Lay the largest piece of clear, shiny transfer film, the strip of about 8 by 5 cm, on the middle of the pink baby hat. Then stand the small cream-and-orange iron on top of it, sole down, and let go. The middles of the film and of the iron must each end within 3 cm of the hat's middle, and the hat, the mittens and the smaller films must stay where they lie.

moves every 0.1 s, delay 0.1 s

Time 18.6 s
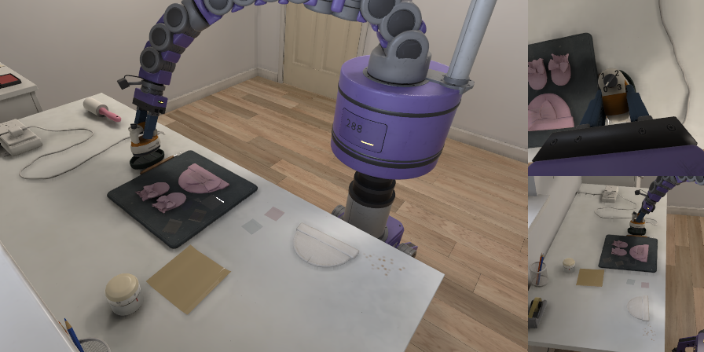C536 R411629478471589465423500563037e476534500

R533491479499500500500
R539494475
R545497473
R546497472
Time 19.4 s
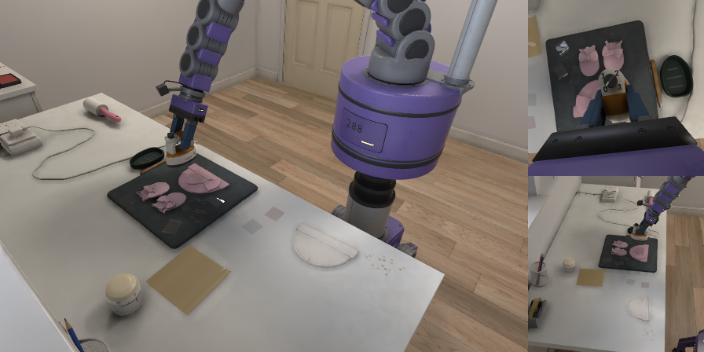C536 R446627456471589465423500564037e491517488

R528503484
R518507489
R511513495
R505517498
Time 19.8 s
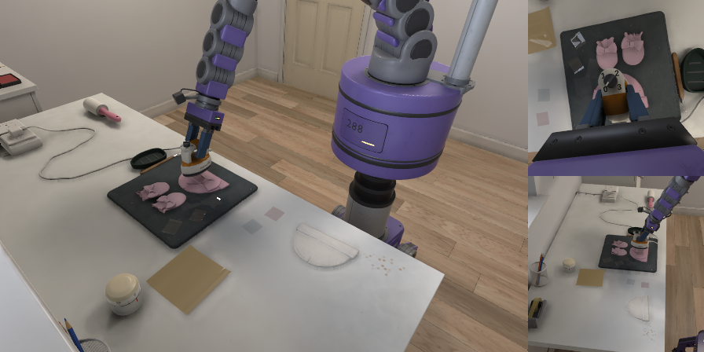C536 R455632451471589465423500564037e495521488

R502514500
R502508501
R502505501
R502504501
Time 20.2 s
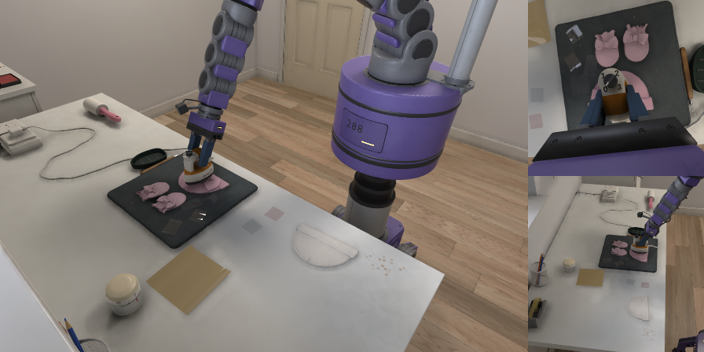C536 R455637451471589465423500563037e494526489

R501502500
hold
hold
R501498500
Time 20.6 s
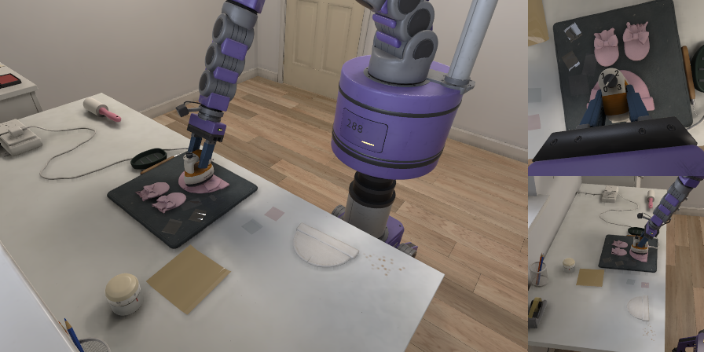C536 R455638451471589465423500563037e494527489

hold
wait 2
R501499500500500500531
hold
hold
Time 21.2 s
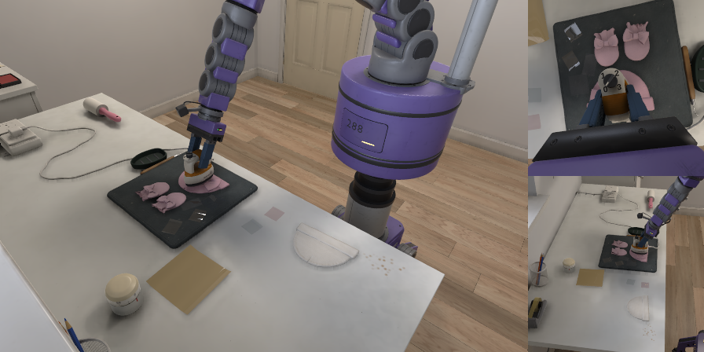C536 R455638451472589465423500563048e494527489

hold
hold
hold
hold
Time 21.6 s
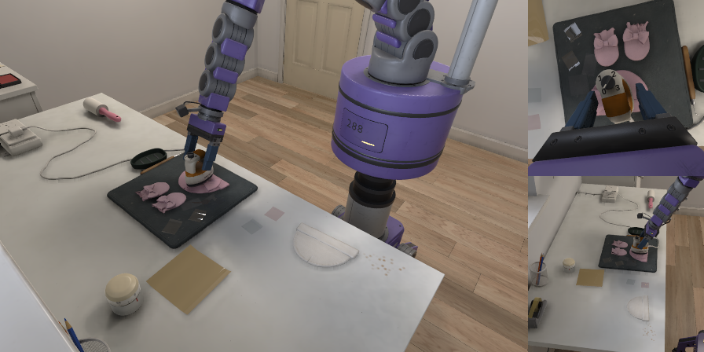C536 R455638451472589465423500563068e494527489

R503494502
R505489504
R508481508
R510474510
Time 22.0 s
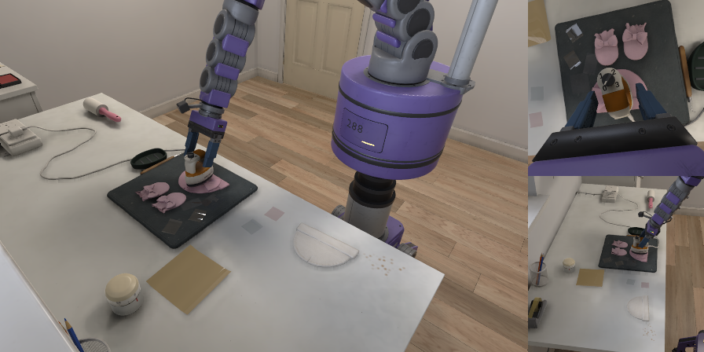C536 R457634453471589465423500563068e495523491

R511466512
R512462514
R513465514
R510470512
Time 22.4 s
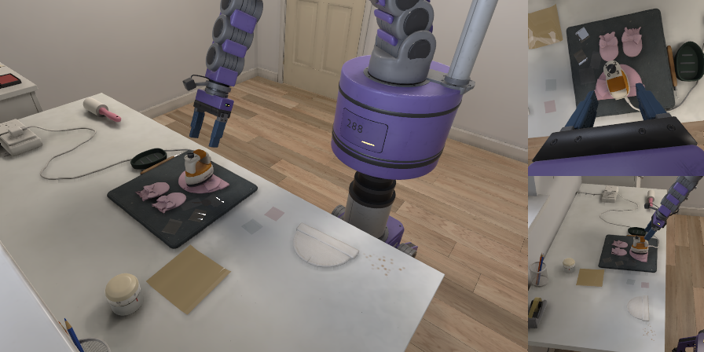C536 R462619458471589465423500564068e501508496

R507478508
R505485505
R504492502
hold
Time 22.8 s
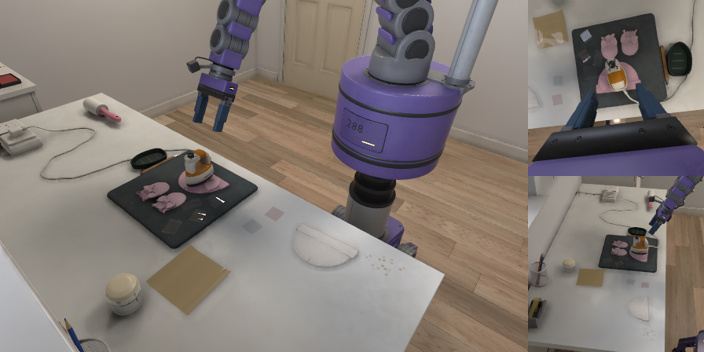C536 R463613461471589465423500564068e505502497

hold
hold
hold
hold
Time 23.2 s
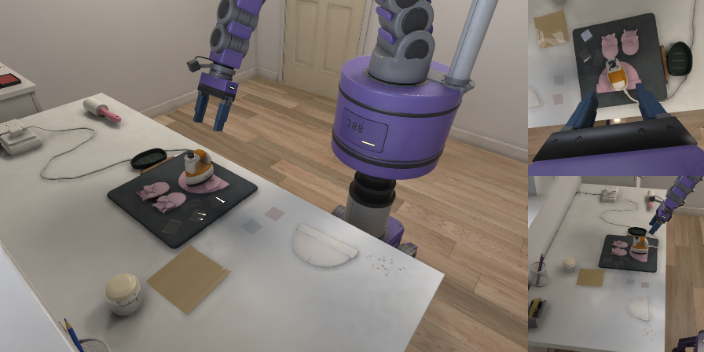C536 R463613461471589465423500564068e504502496

hold
hold
hold
hold
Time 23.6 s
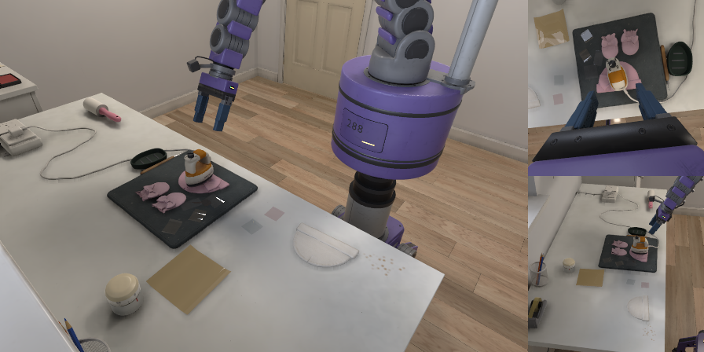C536 R463613461471589465423500564068e504502496

hold
hold
hold
hold
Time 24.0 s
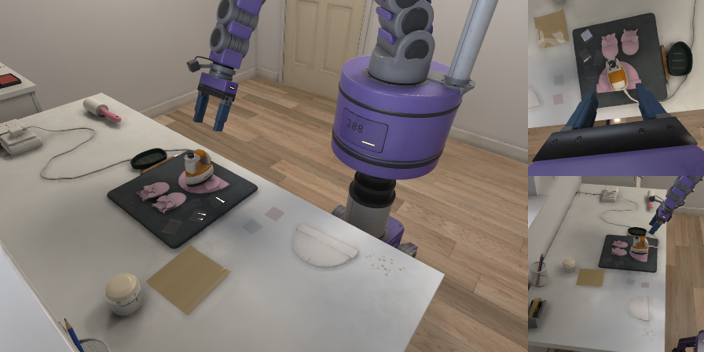C536 R463613461471589465423500564068e504502496

done
